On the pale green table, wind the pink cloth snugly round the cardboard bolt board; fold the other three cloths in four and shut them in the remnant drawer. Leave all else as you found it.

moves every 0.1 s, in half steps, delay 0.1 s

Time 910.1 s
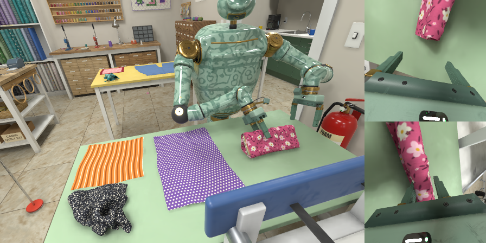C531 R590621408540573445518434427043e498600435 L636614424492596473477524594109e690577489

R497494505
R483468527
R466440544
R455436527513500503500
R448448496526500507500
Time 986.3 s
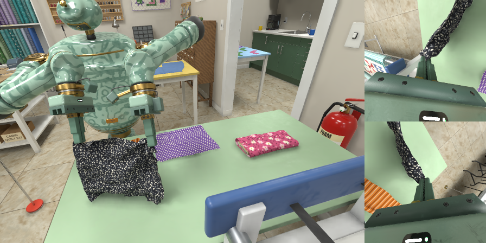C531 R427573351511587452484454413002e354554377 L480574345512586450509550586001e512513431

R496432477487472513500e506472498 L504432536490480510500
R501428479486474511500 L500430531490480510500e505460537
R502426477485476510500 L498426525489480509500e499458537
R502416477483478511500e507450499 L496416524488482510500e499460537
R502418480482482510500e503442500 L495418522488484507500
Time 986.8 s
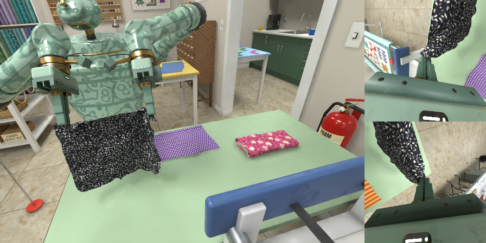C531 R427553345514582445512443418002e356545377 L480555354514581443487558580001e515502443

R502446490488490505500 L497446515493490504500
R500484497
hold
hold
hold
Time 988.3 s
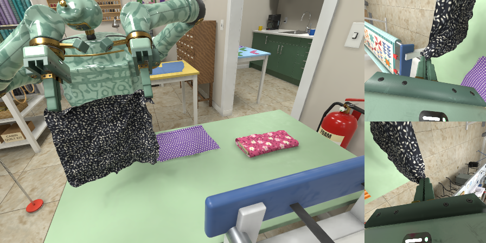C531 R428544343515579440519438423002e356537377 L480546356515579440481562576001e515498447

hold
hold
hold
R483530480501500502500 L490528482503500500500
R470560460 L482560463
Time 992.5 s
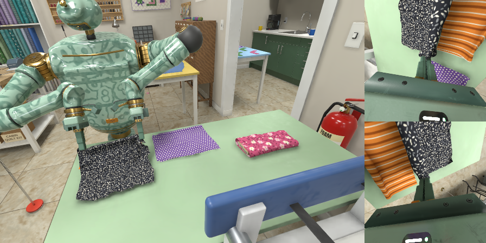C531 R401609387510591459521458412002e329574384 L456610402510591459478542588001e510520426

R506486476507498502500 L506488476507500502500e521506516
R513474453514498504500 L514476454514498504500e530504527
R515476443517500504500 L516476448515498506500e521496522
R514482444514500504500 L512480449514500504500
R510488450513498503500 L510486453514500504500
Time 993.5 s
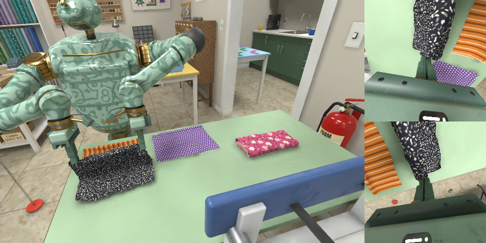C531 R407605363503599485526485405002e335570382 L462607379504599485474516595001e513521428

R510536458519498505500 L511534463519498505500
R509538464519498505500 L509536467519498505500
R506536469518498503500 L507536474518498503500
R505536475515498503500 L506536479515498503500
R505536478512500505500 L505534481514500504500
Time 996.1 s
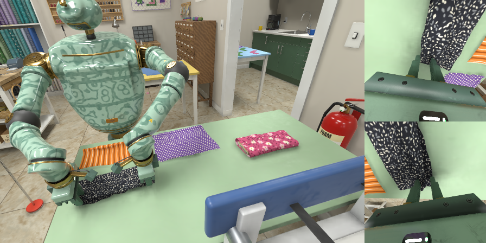C531 R411630347495598520528521406026e360575385 L465631365495598520472479594025e497547413

R502490496 L500490497
R502484493 L501484494
R503474487496500498500 L504474486497500500500
R503464485493500498500 L504464483493500498500
R501458489492502499500 L502458490490500498500e511464504
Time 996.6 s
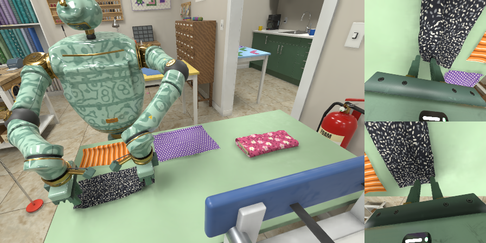C531 R412625344496598518528519406026e361573384 L466627362495598519472481594025e496545413

R501456502489502499500 L497454503489502499500
R500452518485504497500 L490452516486504496500
R497448537483504496500 L481450531483504496500
R492446556483504496500 L474446547482506497500
R492454556486504496500 L476452549485504497500
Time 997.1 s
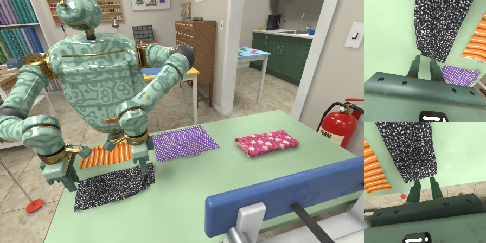C531 R411612349499600505526505403026e351571382 L463614366499600505474495596025e503533417

R494476534493502498500e476498499 L487474529493502498500
R499494511
hold
R500500500
R507508505500500500540 L490508500500500500540
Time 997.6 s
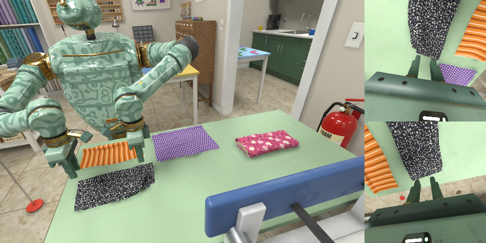C531 R411608355500600500524500403026e345570381 L461609371500600500476500597025e506527421

R527532517500498500540 L470532499500498500540
R539552522500496500532 L458550496500496500540
R538554521500496500500 L459554495500496500514
R528548515 L470548499498496501500
R516546510500498500500 L484546500e481522487
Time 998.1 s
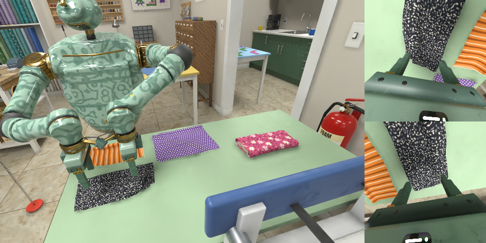C531 R418619359500600500526500404075e351576384 L452620370500600500473500596075e500533416

R504544505 L494544499e488522492
R500544503 L498544501500500500500
R498538501 L500538500
R500526500 L500526500
R497516500 L503516503
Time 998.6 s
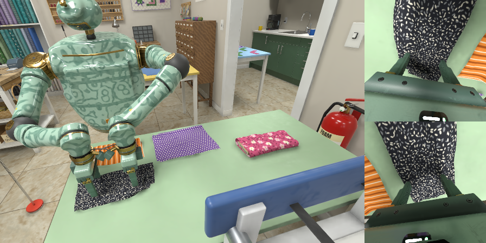C531 R419630360500600500527500404075e353583388 L451632370500600500473500596075e497540413

R492508499 L509506505
R482500497 L516500507
R472498492 L526498510
R467498491e473508502 L535500510
R463498489 L536500512
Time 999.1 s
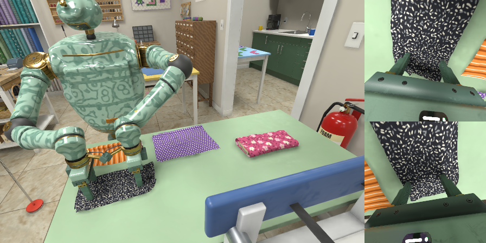C531 R415632358500600500527500404075e350584388 L456633371500600500473500596075e500541415

R463500489 L537498513
R464498491 L536498512
R468492493 L530494509
R475478495 L524478506
R482462497 L516460507
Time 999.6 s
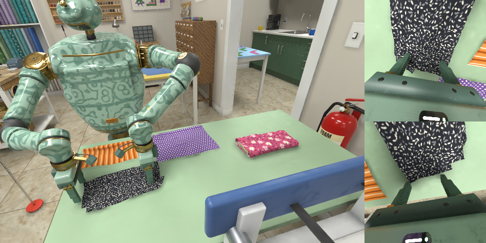C531 R405631356500600500527500404075e342585389 L465632374500600500473500596075e508541420

R494448502 L504446505
R506436508 L490438503e498454504
R517424514500500500500 L477426504
R518432516 L475432505
R510462510 L485462504
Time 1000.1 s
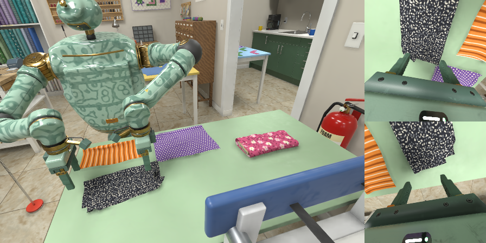C531 R406614357500600500527500404075e339576383 L463615375500600500473500596075e509530422

L496490501
hold
hold
B497500500
B487500500
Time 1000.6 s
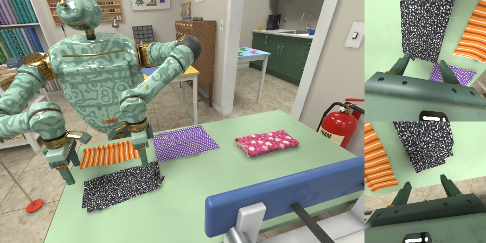C531 R407611358500600500527500404075e340572382 L462613375500600500473500596075e509527422

B471501500
B458501500
B453501500
B455501500
B465501500
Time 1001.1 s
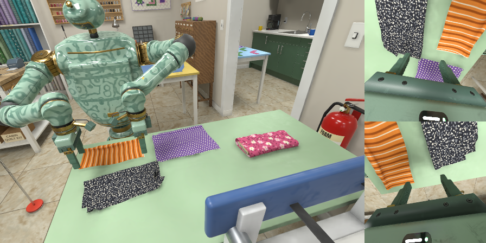C531 R403611378500600500527500404075e336572398 L458612394500600500473500596075e505527439

B480500500
hold
hold
hold
hold
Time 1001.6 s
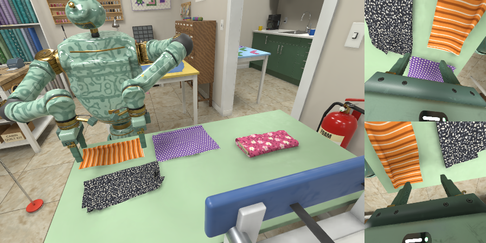C531 R401612384500600500527500404075e334573408 L457613401500600500473500596075e503527448

hold
hold
hold
R495498507496486501495 L494500502497514497495
R490498513493472501500 L487498506493530495500
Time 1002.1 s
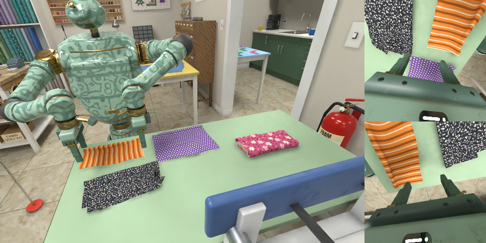C531 R401611384500600500529500404075e334572408 L457613401500600500474500597075e503527448

R489500512493466501500 L482500507493536495500
R492502512491466502500 L484502506493536495500
R493502514491466502500 L485504504493534495500
R493502514491466502500 L485504504493534495500
R493502514491466502500e492520509 L484504503495536494500
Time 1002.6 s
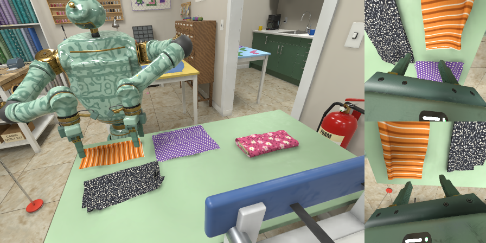C531 R399612387500600491558493419070e331575409 L452614402504600493507507599070e502528448

R493504514494466502500e493522511 L484504503494536492500
R496504514494466502500 L485504504492534494500
R496502514491468502500 L485504504493534495500
R496504514491468502500 L485506504493534495500
R497504513491466502500 L484508503493534495500
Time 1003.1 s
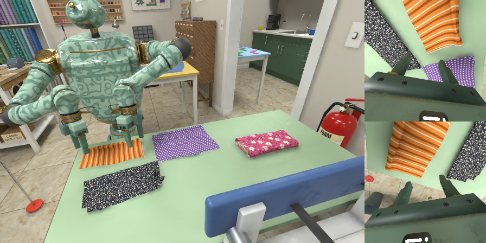C531 R397613391502599484581489442070e328580412 L448615403506599485541512591070e501530446

R499504514491466502500 L484506503495534494500
R499504514493468504500e494522515 L485506504494534492500
R499506514491468505500 L485508504494534492500
R501508514489468506500 L485510504494534489500
R504508515491470508500 L484512503494532487500
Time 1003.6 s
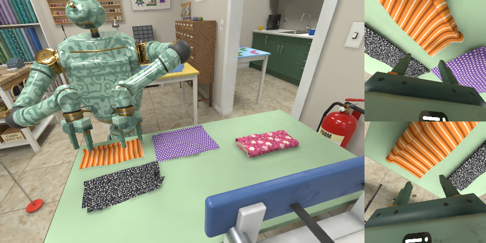C531 R397615395505597477595488472070e326586416 L444618404506597477569512572070e500533445

R506510516491470508500 L483514504494532487500
R506512516489468509500 L484514503494532489500
R507512515488468507500e505524519 L484516503494534489500e485506491
R507512515489468506500e504526520 L487518503495534488500
R506514516491470508500e501524520 L490518503494532487500
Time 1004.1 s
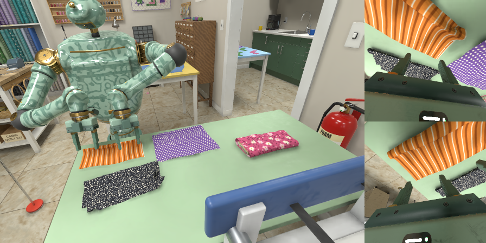C531 R399618399506595469600494503070e327591419 L440622404509595469589506545070e496535442

R504516515491472508500 L493520504494530489500
R501516514491474505500 L495524504495528491500
R499520514495484504500 L497532503498516494500
R496522514 L498536501
R497524515500500500500 L500532503
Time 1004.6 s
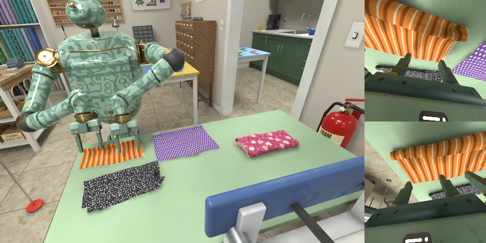C531 R399623402509593464597500524070e326596424 L438629405509593464597500524070e493540440

R496522517 L500522503
R494520524 L501510502
R493518529
R493514532
R491512533
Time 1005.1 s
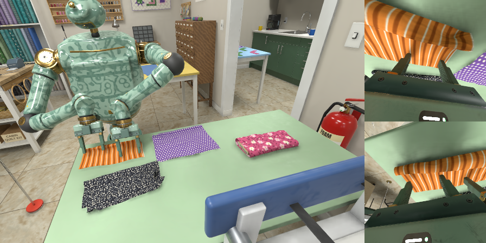C531 R398629408509593464597500524070e324599429 L438634405509593464597500524070e493544440

R491512530e493514519
R493510526
R496508524
R497506518
R498502510
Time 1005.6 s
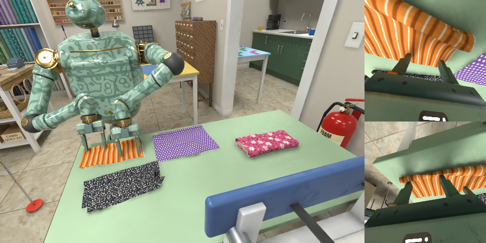C531 R396632416509593464597500524070e322602433 L438634405509593464597500524070e493544440

hold
hold
R500502500 L496484511
L494472521
R498502501 L491474533
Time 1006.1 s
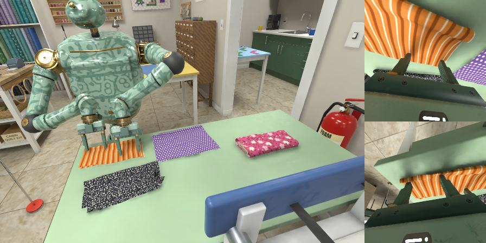C531 R396632416509593464597500524070e321603433 L438631406509593464597500524070e493543440

L490482545
L488490551
L485494554
L489504546
L493516532
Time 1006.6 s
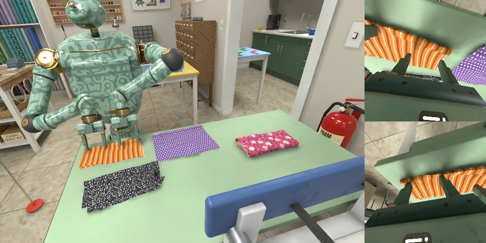C531 R395632416509593464597500524070e321603433 L434628419509593464597500524070e492540440

L495520522
L496520517
L496518514
L498516510
hold
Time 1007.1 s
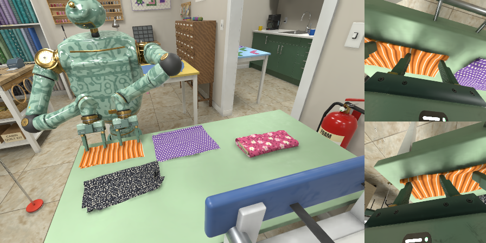C531 R395632416509593464597500524070e321603433 L433633424509593464597500524070e490544439

hold
L500502500
hold
R500496500500500500490 L500498500500500500490
R500478500500500500490 L502480499500500500490
R500460497499500498490 L502462496500500500490
R499458496499502498500e506476469 L502458490500500500495
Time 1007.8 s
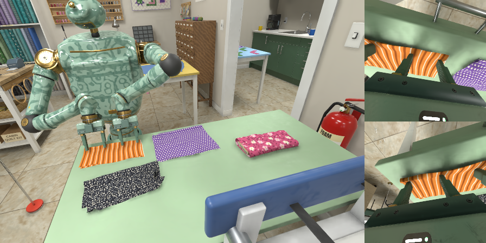C531 R395631416509593464597500524070e322602433 L433632424509593464597500524060e490543439

R496462495499506498500e501464457 L503462482503498500500
R492468494499512496480e494458458 L506464464504498502500
R489470493499514493500e488458463 L508466447504496502500
R485472494499516493500e484464474 L512468430506494501500
R482476494499516493500e482466478 L515470415506496501500
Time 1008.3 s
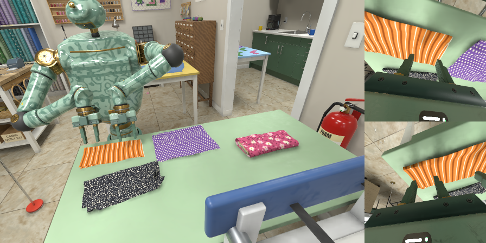C531 R394620415510592462599496516040e321593423 L435622416509594466597500526055e493535441

R484478493498516491500e481464477 L516476409505496503500
R482478494498518491500 L514482410505494503500
R482478494499518493500 L513490419504494502500
R483480496499516493500 L510498427504496502500
R487482497498516491500 L509504430504496502500
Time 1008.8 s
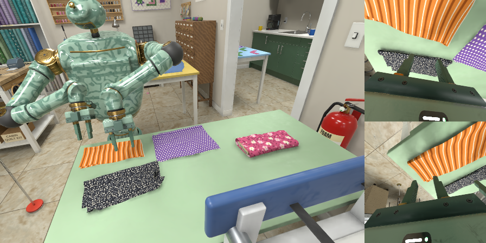C531 R389614413510591459599489500040e316585418 L439616392509596473595500531055e492534440

R487482497498516491500 L511510431503496500500
R486484496498516491500 L509516433503496500500
R486484499498516491500 L508520434503494500500
R486486499498516491500 L507526437503494500500
R489488499499516493500 L506530441503496500500
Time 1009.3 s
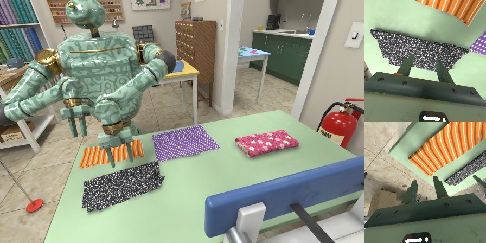C531 R385610412511589456597480485040e312581417 L441620373509597478594500535055e483542436

R493492501499510496500 L503520463501498502500
hold
hold
R501500502
L500504500
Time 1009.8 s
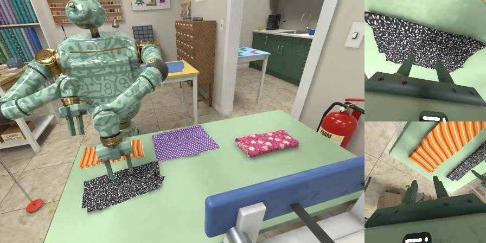C531 R383608412511588454595476478040e310579417 L442624365508598480593500537055e476548434

L502520499
L503538500
L503540500
L502532499
L498524501
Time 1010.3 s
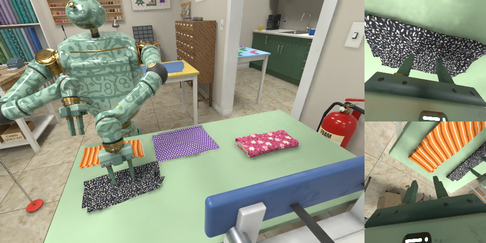C531 R384608412511588454595476478040e310580417 L443631364508598479593500537055e475552434

L498518501
L500512500
hold
hold
hold
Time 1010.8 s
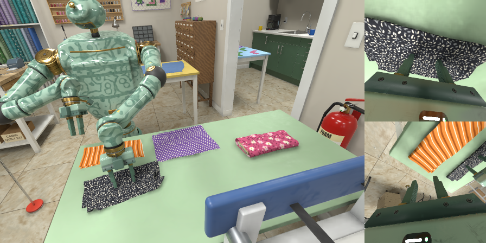C531 R384608412511588454595476478040e310580417 L443634364508597479593500537055e473555434

L501504502500500500496
hold
L501504502500500500496
L501504502500500500496e496496498
L500504500500500500496
L500504500500500500496
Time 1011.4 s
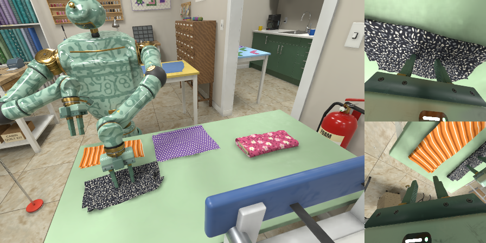C531 R384608412511588454595476478040e310580417 L443634364508597479593500537047e473554434

L501504502500500500496
L501504502500500500496
L501504502500500500496
L501504502500500500496
L501504502500500500496
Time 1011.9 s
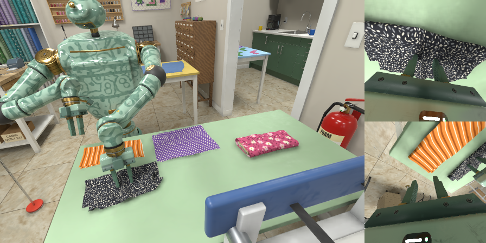C531 R384608412511588454595476478040e310580417 L443634364508597479593500537038e473554434

L501504502500500500496
L501504502500500500496
L501504502500500500496
L500504503500500500496
L498504501502500499496
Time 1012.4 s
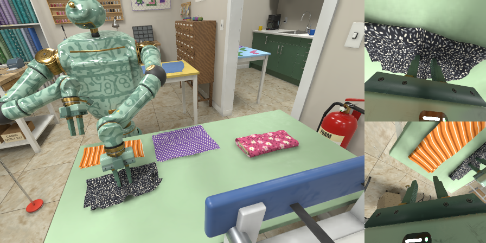C531 R384608412511588454595476478040e310580417 L443634364508597478593500537028e474554434

L500504500503500500496
L501504502501500502496
L501504502500500500496
L501504502500500500496
L501504502500500500496
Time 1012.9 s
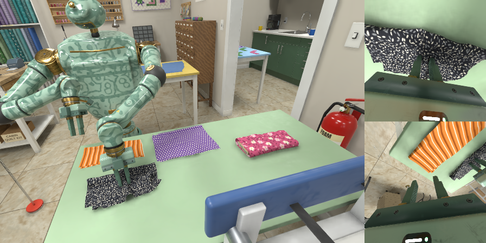C531 R384608412511588454595476478040e310580417 L443634364508597479593500537019e473554434

L501504502500498500496
L501504502500498500496
L501504502500500500496
hold
L503504503502500499497
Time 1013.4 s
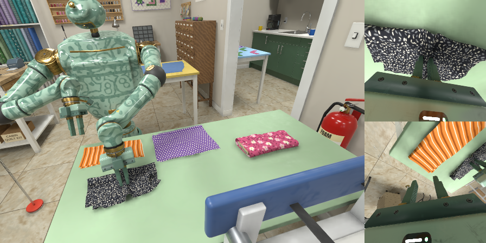C531 R383608412511588454595476478040e310580417 L442634364508597479593501537012e473554434

L503504503502500499497
L501504502500500500497
hold
L501504502500500500497
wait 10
L501504502502500499494
